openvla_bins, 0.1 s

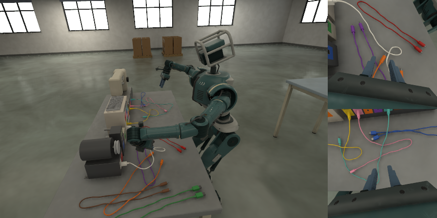R -24 -212 1550, -33 89 32, -28 -42 87, 29. L -88 209 928, 22 45 87, 95 13 -30, 38. Base. Camera 672, -3 -89 -45

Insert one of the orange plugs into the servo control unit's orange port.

128 128 128 128 128 128 68 129 134 130 129 128 127 88 128 128 128
